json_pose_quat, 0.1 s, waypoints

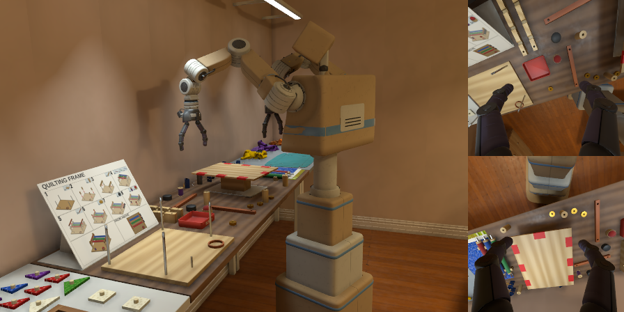R 291 3 319, 0 -1 -100, -6 100 -1, 112, tips 0 -65 147, 0 64 147. L 353 437 314, -1 0 -100, 7 -100 0, 112, tips 0 65 146, 0 -64 147. Base. Camera -869 1412 548, 70 -69 -18, -71 -71 -3
{"right": {"position": [0.291, 0.003, 0.319], "rotation": [0.001, 0.029, -1.000, 0.003], "gripper": 0.112, "thumb": [0.000, -0.065, 0.147], "index": [0.000, 0.064, 0.147]}, "left": {"position": [0.353, 0.437, 0.314], "rotation": [0.002, 0.999, 0.035, -0.003], "gripper": 0.112, "thumb": [0.000, 0.065, 0.146], "index": [0.000, -0.064, 0.147]}, "base": [0.000, 0.000, 0.000]}

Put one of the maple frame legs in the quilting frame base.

{"right": {"position": [0.319, -0.068, 0.249], "rotation": [-0.001, 0.148, -0.989, 0.001], "gripper": 0.088, "thumb": [0.000, -0.055, 0.146], "index": [0.000, 0.048, 0.147]}, "left": {"position": [0.396, 0.380, 0.234], "rotation": [0.001, 0.986, 0.169, 0.002], "gripper": 0.088, "thumb": [0.000, 0.055, 0.146], "index": [0.000, -0.048, 0.147]}}
